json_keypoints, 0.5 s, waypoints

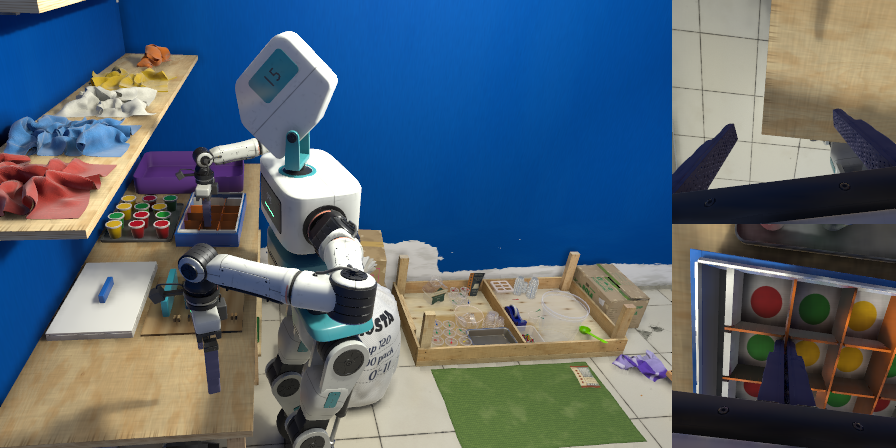R 249 -522 42, 0 0 -100, -30 -95 0, 2. L 380 350 162, 0 0 -100, 0 -100 0, 128. Base. Camera 462 1201 956, -35 -81 -47, -93 37 5
{"right": {"points": [248.8, -521.9, 162.4, 252.5, -511.4, 42.4, 246.0, -532.2, 42.4]}, "left": {"points": [379.5, 349.6, 281.9, 379.7, 275.5, 161.9, 379.6, 423.5, 161.8]}, "base": [0.0, 0.0, 0.000]}

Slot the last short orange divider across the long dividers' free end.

{"right": {"points": [248.6, -521.9, 162.4, 254.4, -505.7, 42.5, 244.2, -537.9, 42.4]}, "left": {"points": [380.0, 350.4, 282.0, 380.0, 276.3, 162.0, 379.9, 424.3, 162.0]}}
